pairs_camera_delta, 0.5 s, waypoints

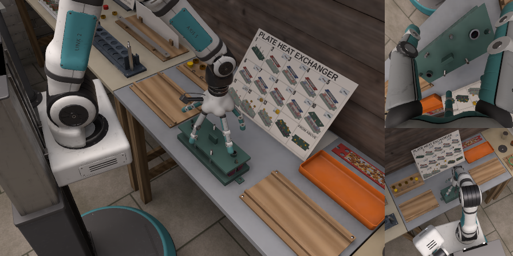R 72 -3 1072, -2 70 71, 79 -43 44, 158, tips 0 -91 147, 113 -37 129, 52 72 147, -52 72 147, -113 -37 129. Base. Camera 886, 2 -70 -71

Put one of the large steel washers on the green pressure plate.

position x=-1 y=-31 z=-4 rotation rx=+0.2 ry=-2.5 rz=-2.4 grip=-20 thumb thumb_x=+0 thumb_y=+16 thumb_z=+0 index index_x=-1 index_y=+0 index_z=+0 middle middle_x=-8 middle_y=-11 middle_z=+0 ring ring_x=+8 ring_y=-12 ring_z=+0 little little_x=+0 little_y=+0 little_z=+0
